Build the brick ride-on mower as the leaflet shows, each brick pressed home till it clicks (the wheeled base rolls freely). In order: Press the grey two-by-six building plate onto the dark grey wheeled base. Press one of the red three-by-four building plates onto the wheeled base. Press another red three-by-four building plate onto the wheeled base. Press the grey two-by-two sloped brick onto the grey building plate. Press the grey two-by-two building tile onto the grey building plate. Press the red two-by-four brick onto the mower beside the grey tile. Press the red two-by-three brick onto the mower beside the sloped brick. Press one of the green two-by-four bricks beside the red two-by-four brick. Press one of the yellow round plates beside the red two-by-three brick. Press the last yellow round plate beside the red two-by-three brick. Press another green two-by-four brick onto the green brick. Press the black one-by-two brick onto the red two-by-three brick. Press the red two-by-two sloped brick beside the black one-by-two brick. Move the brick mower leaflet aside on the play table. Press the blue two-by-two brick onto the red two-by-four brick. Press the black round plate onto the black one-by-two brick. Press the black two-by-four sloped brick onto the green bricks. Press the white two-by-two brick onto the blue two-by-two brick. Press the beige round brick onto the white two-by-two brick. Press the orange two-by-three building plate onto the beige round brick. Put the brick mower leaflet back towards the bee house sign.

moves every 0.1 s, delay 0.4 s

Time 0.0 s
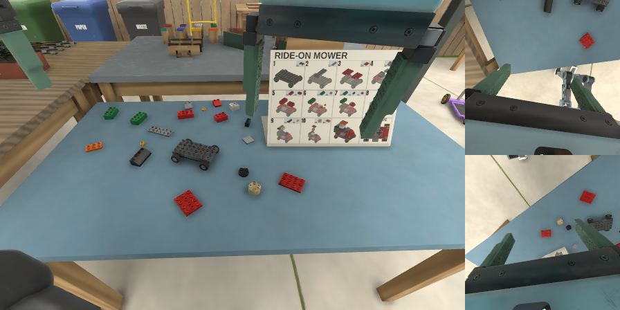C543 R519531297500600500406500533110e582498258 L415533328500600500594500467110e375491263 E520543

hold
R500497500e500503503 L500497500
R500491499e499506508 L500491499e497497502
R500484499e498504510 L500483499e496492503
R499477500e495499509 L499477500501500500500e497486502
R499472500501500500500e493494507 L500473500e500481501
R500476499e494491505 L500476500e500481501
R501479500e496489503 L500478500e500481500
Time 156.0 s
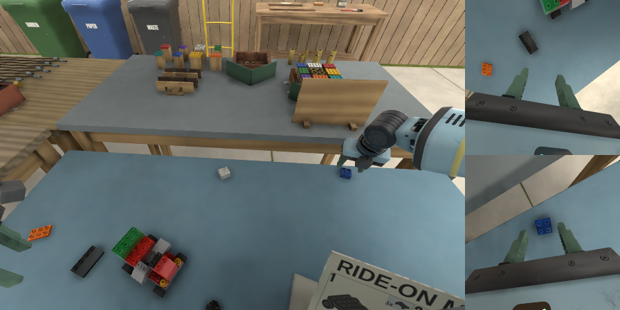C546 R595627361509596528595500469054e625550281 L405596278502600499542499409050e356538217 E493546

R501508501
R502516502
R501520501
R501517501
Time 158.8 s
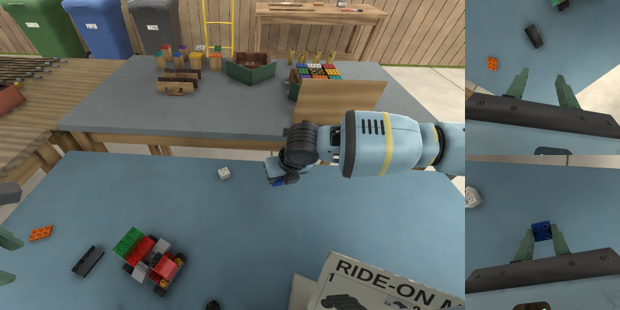C546 R525624343492596528596500528030e599550300 L403597278500600500542500409050e356538217 E493546

R441491467500483500500
R443491465500484501500
R443492463500484501500
R444492462500484500500
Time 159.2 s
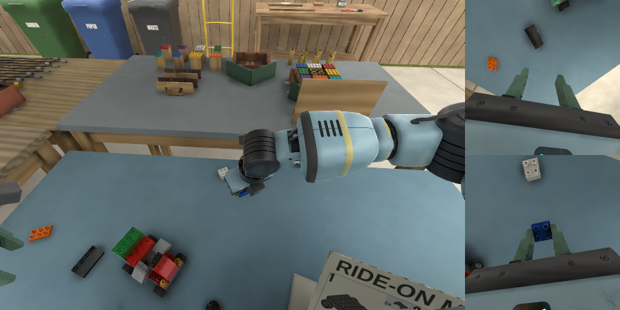C546 R495619328484596525584499555030e582549306 L403597278500600500542500409050e356538217 E493546

R444491461500483500500e449496498
R445491462500483500500e449495495
R447492463500484500500e449498491
R451494466500486500500e455500489
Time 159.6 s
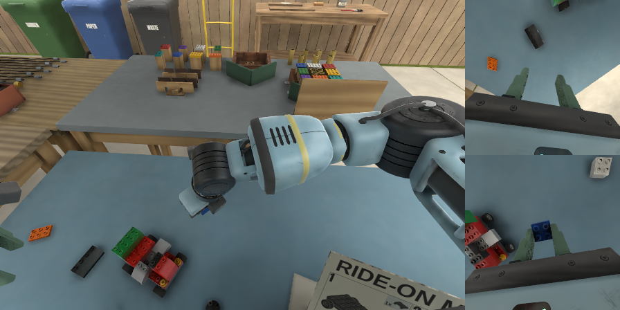C546 R474616313479595521570500571030e561549308 L403597278500600500542500409050e356538217 E493546

R464497475500490501500
R480502486500494501500
R492502495
hold
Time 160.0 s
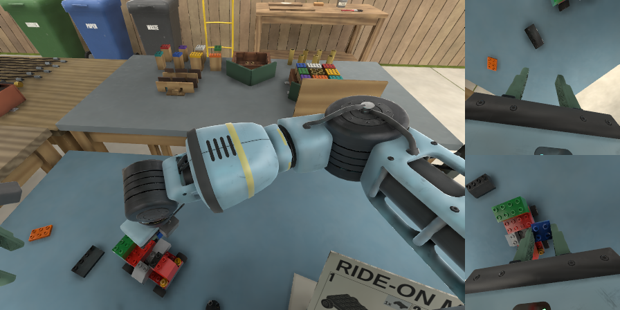C546 R449613296475596515549499587030e540548305 L403597278500600500542500409050e356538217 E493546

hold
R499503496
R497507493
R498512495
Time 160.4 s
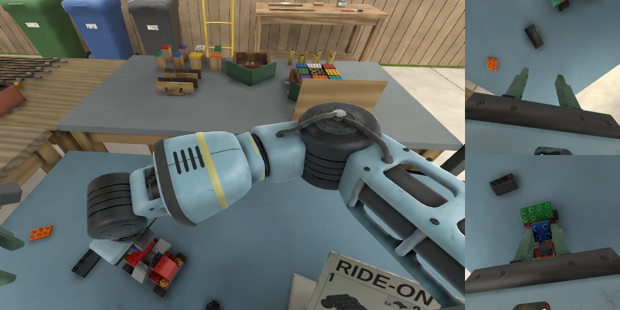C546 R445613293473595514547500589030e535549303 L403597278500600500542500409050e356538217 E493546

R499515499
R500512500
R500506500
R499502501
R499502501
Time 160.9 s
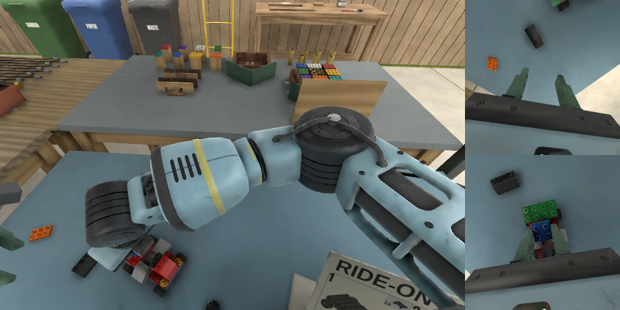C546 R445617291474595514547500588030e533552302 L403597278500600500542500409050e356538217 E493546

R499502500
R500502500
R500502500
R500502501
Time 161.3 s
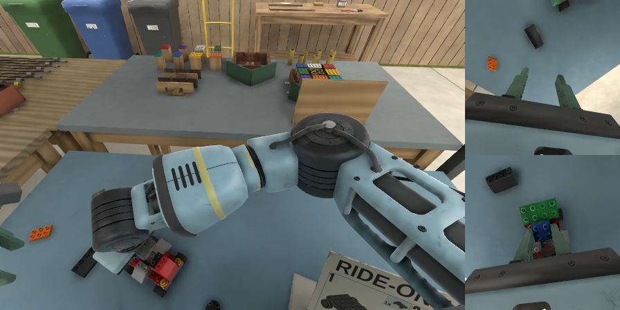C546 R444620292473595514547500588030e533553302 L403597278500600500542500409050e356538217 E493546

hold
R501501501
R501501502
hold
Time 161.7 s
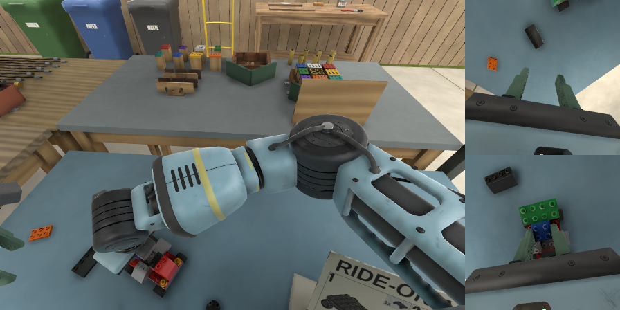C546 R444621292474595514547500588030e533553302 L403597278500600500542500409050e356538217 E493546

R500501500
R499502499500500499500
R499505499
R500507499
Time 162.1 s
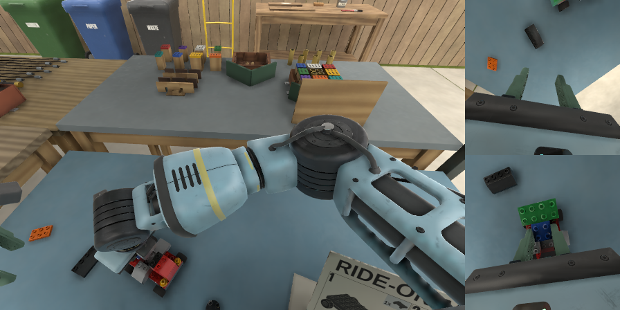C546 R444621292473595514546500589030e533553302 L403597278500600500542500409050e356538217 E493546

R501509499
R500508499
R501509499
R500508499
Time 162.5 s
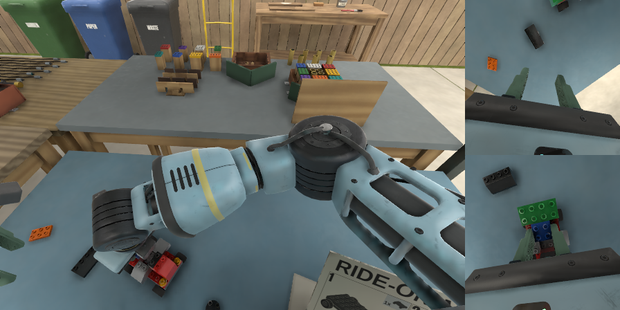C546 R444621292474595514547499589030e533554301 L403597278500600500542500409050e356538217 E493546

R500505499
R500501499
R500500499
hold
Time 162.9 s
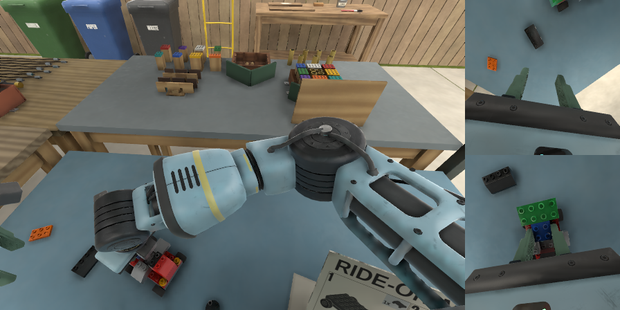C546 R444622292473595514547500589030e533554302 L403597278500600500542500409050e356538217 E493546

hold
hold
R500500500500499500514 L500500500500500500504
hold
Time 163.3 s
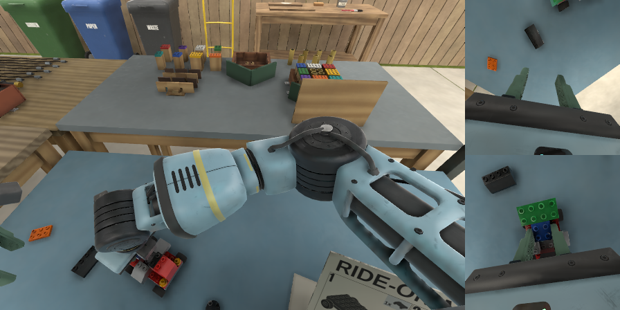C546 R444622292474595514547500588030e533554301 L403597278500600500542500409050e356538217 E493546

R500500500499500500500
hold
hold
R500495500 L501495500
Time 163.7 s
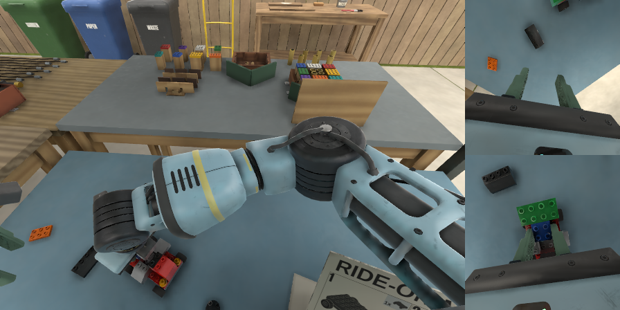C546 R444622292474595514546499589044e533554301 L403597278500600500542500409054e356538217 E493546

R500487500 L503486501500501500500
R509477503500502500500 L518486504500504500500
R523470507500505499500 L540495508500508500500
R539473513499509497500e533478512 L556506510500511500500
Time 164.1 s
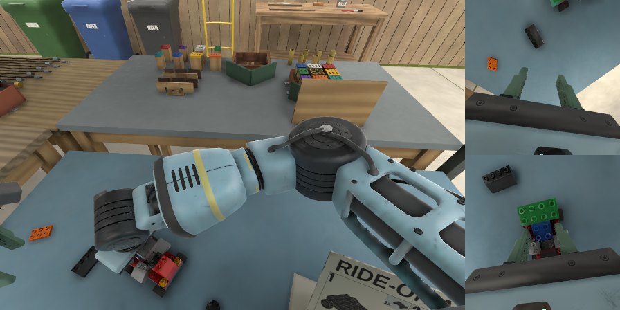C546 R444621292474596513546500589044e533554302 L403597278500600500542500409054e356538217 E493546

R553483516497512496500e543483512 L563516509499513500500e523480565
R560489517497513496500e551488510 L565521506499513500500e532484568
R562490517497514497500e554490507 L565522504500513500500e538491568
R563491515497514496500 L565523499500514499500e544497564
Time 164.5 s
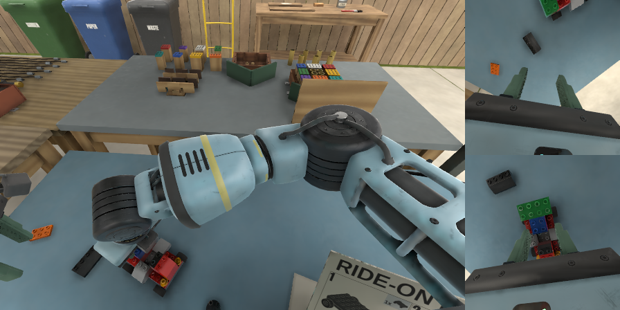C546 R451611294476596515551500586044e541546305 L415593281500600501534501406054e359532232 E493546

R563491513496514496500 L564523494501514499500
R564490510496514496500 L563523487501513500500
R565490507496514497500 L562523481500513500500
R565491503496514497500e557492485 L560523477500513499500e563515542
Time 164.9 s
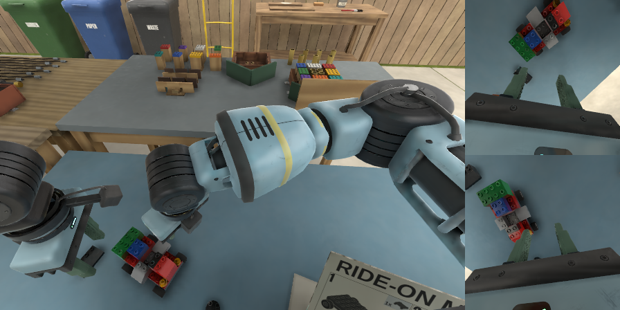C546 R477605302483597515567500574044e564541308 L443601283499600500515500401054e375527261 E493546

R564490499496514497500e556491480 L558523473500513499500e566517535
R563490495496514497500e556493475 L548527476500511500500e559522526
R563490492495514497500e556496470 L536534482500508499500e547528516
R563491489495514497500e556496464 L521534490500505499500
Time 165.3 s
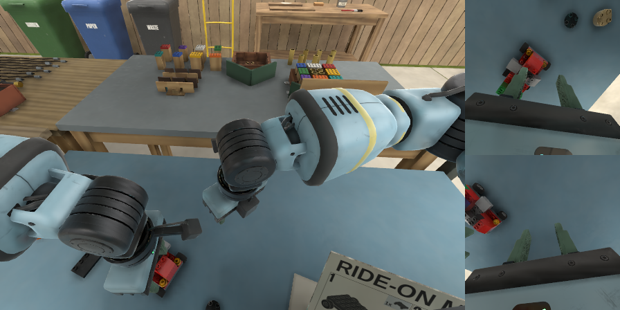C546 R508601306492599512583500556044e590538304 L474613275500600500492500400054e401532283 E493546

R562490487495514498500 L508528496
R560491486496513498500 L502517499
R557493487496513498500 L500508499
R544498491496510499500
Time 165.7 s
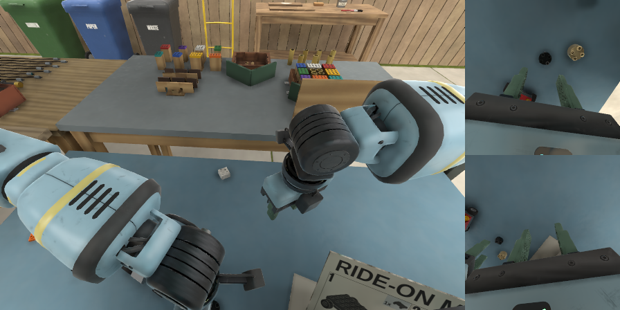C546 R536597303497600506593500538044e614536291 L490627267500600500479500402054e422542291 E493546

R525507495497505499500
R510510498499502499500
hold
R500501500
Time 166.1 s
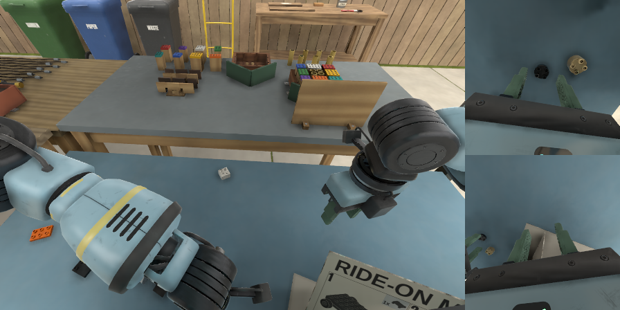C546 R558594298499600502598500521044e633538272 L490632267500600501479501402054e423546292 E493546

hold
hold
L500505501
L500513501
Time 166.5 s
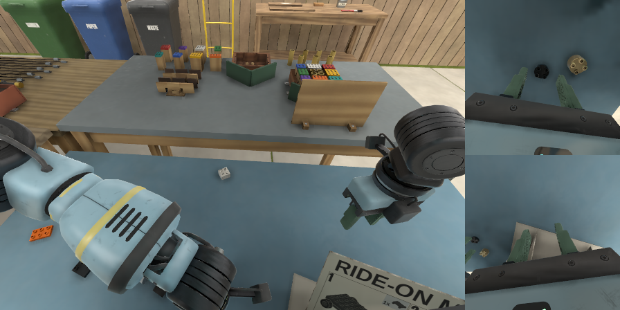C546 R562597297500600500598500518044e634539270 L490632267500600500479500402054e423546291 E493546

L500518500
L500519500
L500514500
hold
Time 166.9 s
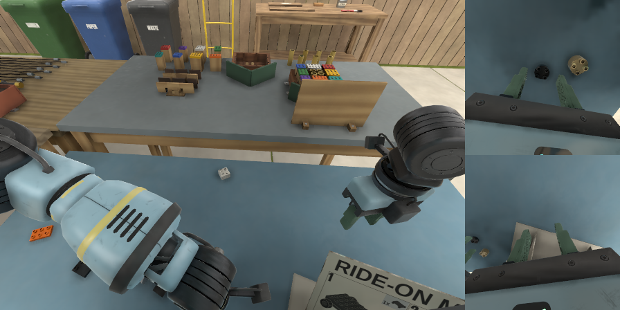C546 R562597298500600500598500518044e634539270 L490634267500600500479500402054e424548291 E493546

hold
L500500500500501500460
L500500500500501500460
L500500500500500500460
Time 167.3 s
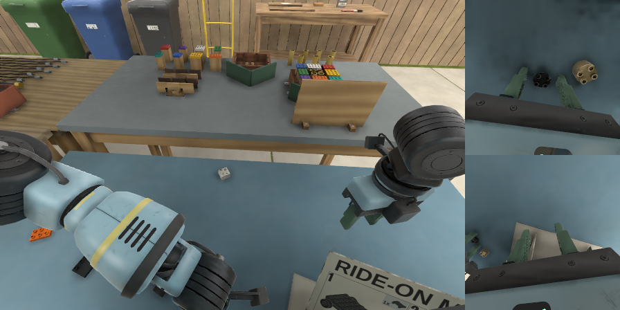C546 R562597298500600500598500518044e634539270 L490640267500600500479500402054e424552291 E493546

L500500500500500500463
hold
L500494500
L500485500
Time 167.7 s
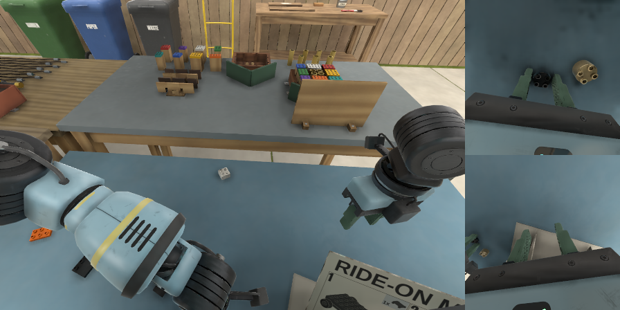C546 R562597298500600500598500518044e634539270 L490640267500600500478500402031e424552291 E493546

L500472501
L499459501
L491453504500502500500
L479455511500504500500e471462491
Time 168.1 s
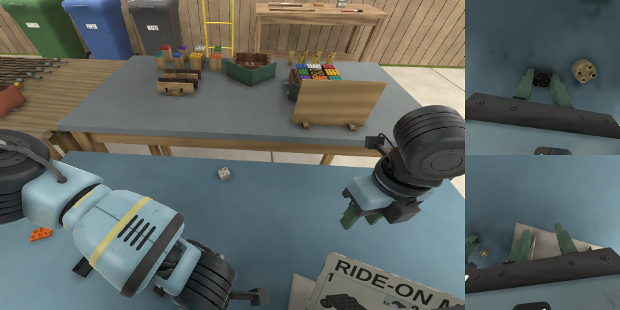C546 R562597298500600500598500518044e634539270 L490637267500600500478500402031e424550291 E493546

L464467519500507500500
L451483526500510500500
L445494530499512500500
L445499531500512501500
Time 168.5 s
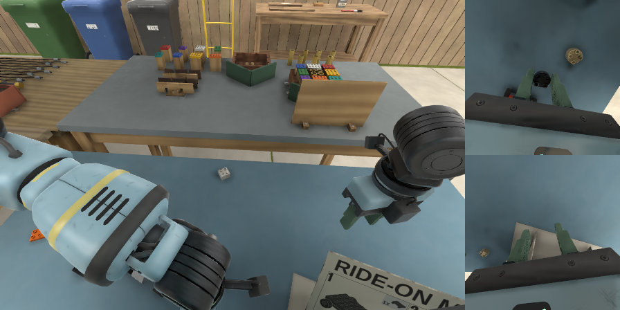C546 R562597297500600500598500518044e634539270 L486618270500600501475501403031e416536289 E493546

L456502525500510501500
L472505515500506501500e479498484
L486505507501503501500e492499493
L496502503
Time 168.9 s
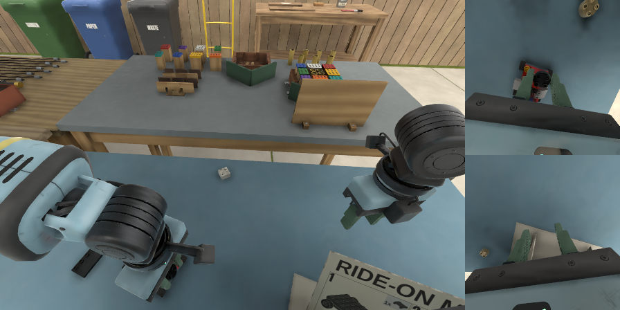C546 R562596297500600500598500518044e635539269 L464613282501600500460500408031e391531277 E493546

hold
hold
L500501500
L501504502500501500500
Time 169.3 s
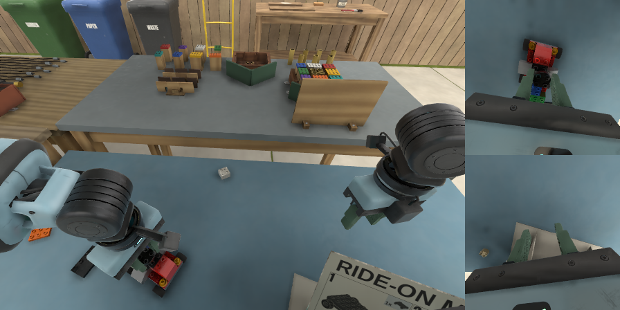C546 R562596297500600500598500518044e634539269 L456614286500600501455500411031e385530272 E493546

L502508504
L502509504
L501508502
L501506500
L501504499
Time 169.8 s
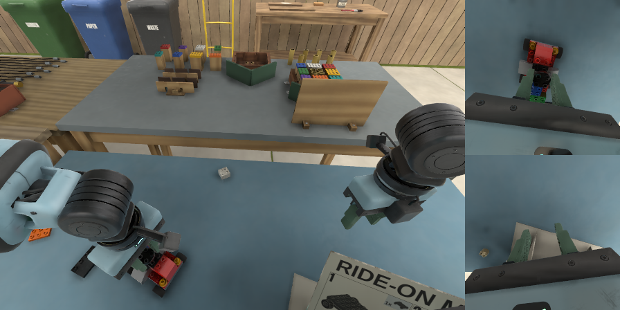C546 R562596297500600500598500518044e634539269 L456616287500600500454500411031e386531273 E493546

L501502500
L501501501
L501501502
hold
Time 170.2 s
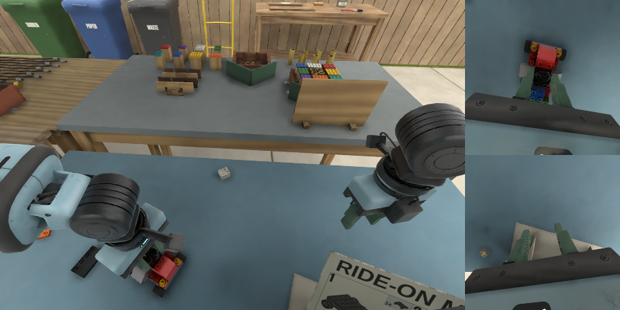C546 R562596297500600500598500518044e634539269 L456618287500600501454500411031e387533274 E493546

L500501500
L500501498
L500503499
L500505500
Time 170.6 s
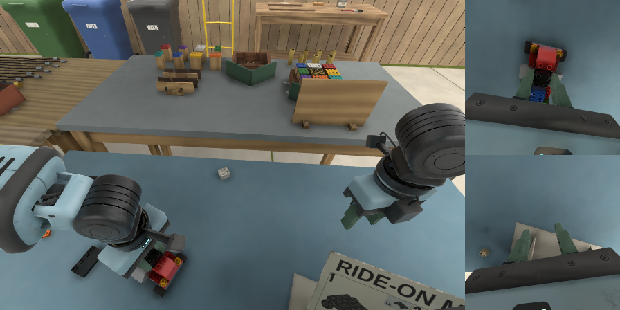C546 R562596297500600500598500518044e634539269 L457619287500600500454500411031e387534274 E493546

L499506500499500500500
L499506500
hold
L500505500
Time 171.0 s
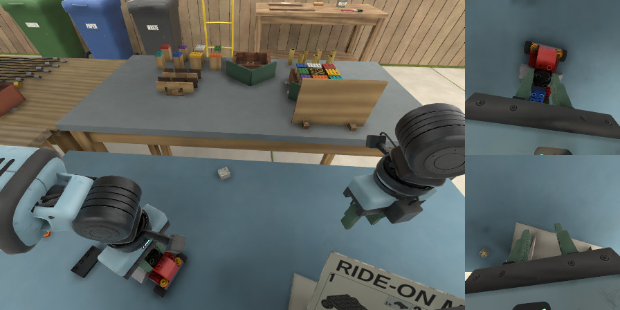C546 R562596297500600500598500518044e634539269 L457619287500600501454501411031e387534274 E493546

L500503500
L499500500
hold
hold
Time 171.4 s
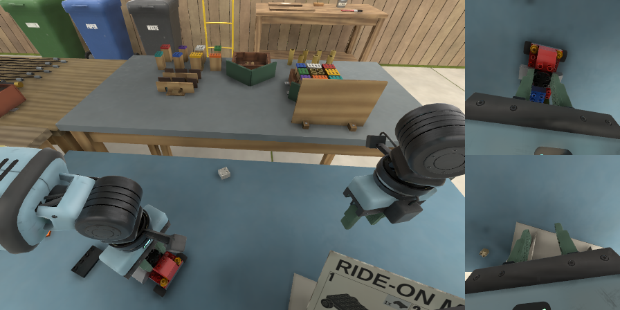C546 R562596297500600500598500518044e634539270 L457620288500600500454500411031e387534274 E493546

hold
hold
hold
L500499500500500500540
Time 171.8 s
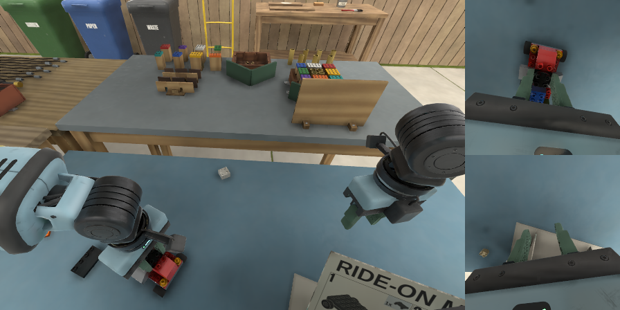C546 R562596297500600500598500518044e634539269 L457620287500600500454500411031e387534274 E493546

L500499500500500500540
L500500500500500500540
L500500500500500500533
hold
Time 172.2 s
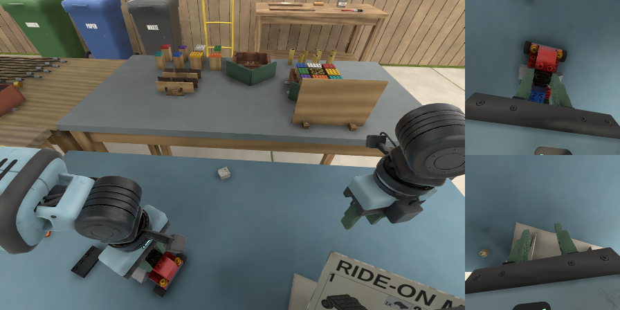C546 R562596297500600500598500518044e634539269 L457620287500600500454500411032e387534274 E493546

hold
L500498500
L500490500
L499481504500497500500
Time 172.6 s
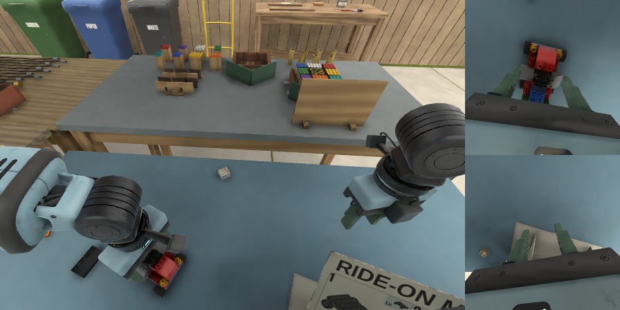C546 R562596297500600500598500518044e634539269 L457620287500600500454500411086e387534274 E493546

L493478519500484500500e495485494
Re500496500 L487481537500470500500e495489494
L482492550500459500500e499497498
L479503557500453500500e504505504
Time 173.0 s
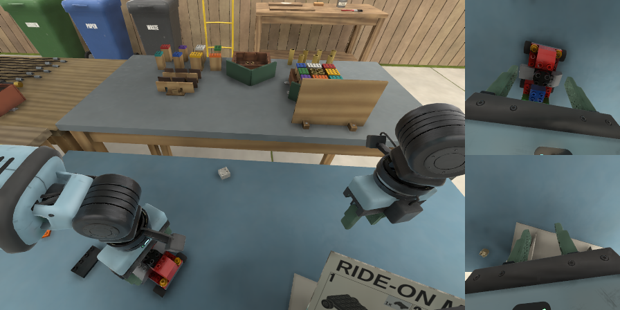C546 R562596297500600500598500518044e634539269 L457617287500600500454500411086e386532273 E493546

L478509558500451499500e507507507
L478508554500450499500
L476507544500450500500
L476508532500451500500
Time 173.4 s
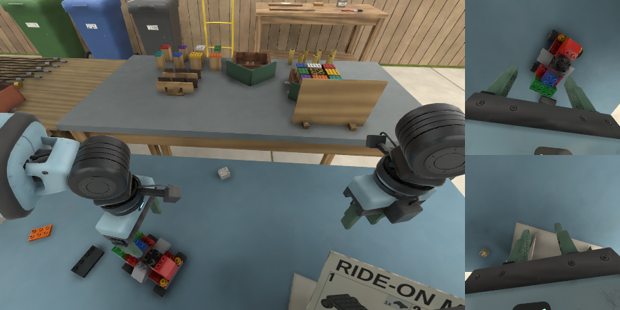C546 R562596297500600500598500518044e634538270 L450611305500600500501500400086e386530272 E493546

L474508520500451500500e498504499
L473508508500450500500e493499494
L472507494500450501500
L472508481500450501500
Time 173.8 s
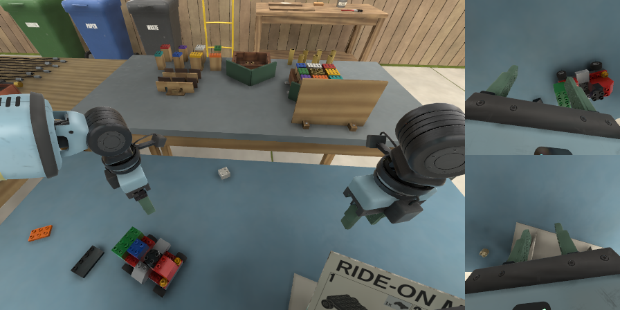C546 R562596297500600500598500518044e634538269 L439615327500600500576499435086e388534275 E493546

L470508467500450500500
L469507457501450500500e466498463
L469508448500450500500e465498456
L470509445499451499500e466509451
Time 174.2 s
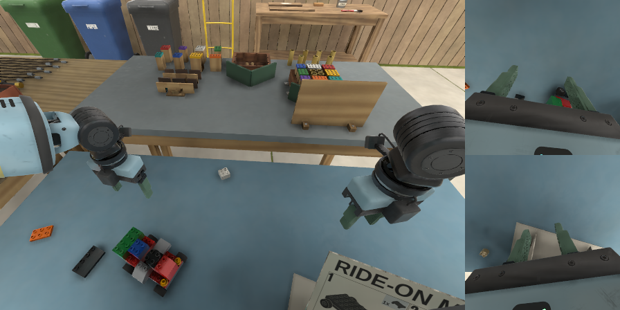C546 R562597298500600500598500518044e634539270 L428619327500600499600500495086e382535270 E493546

L471510448500453500500e468517446
L474515455499459500500e477517454
L484518474500475500500
L494521489499490500500
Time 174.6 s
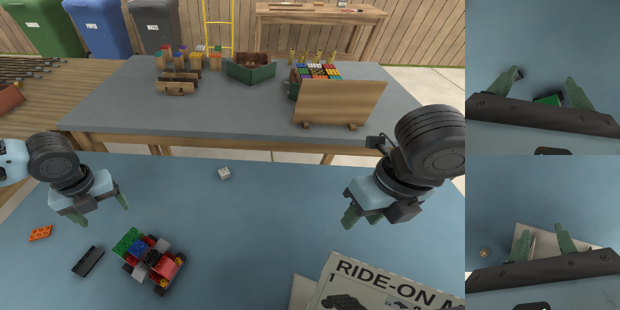C546 R562596297500600500598500518044e634538269 L413621304500600501571499571086e367535251 E493546

L500512498
hold
hold
L500501500
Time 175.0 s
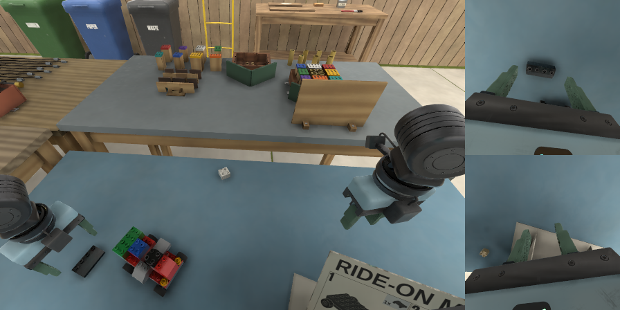C546 R562596297500600500598500518044e634538270 L406629292500600500537500593086e361541238 E493546

L503508501500501500500
L506516501e502511506
L505519501
L501517500
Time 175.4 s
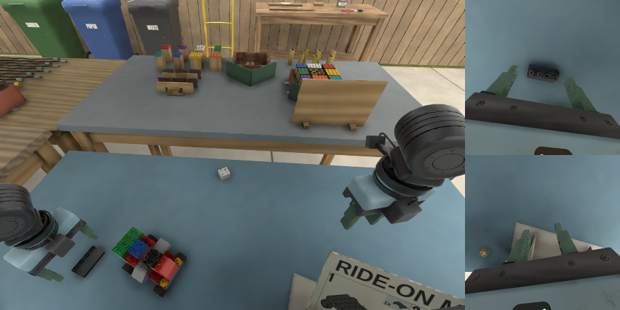C546 R562596297500600500598500518044e634538270 L406630291500600500537500593086e361542239 E493546

L500509500
hold
hold
L500500500
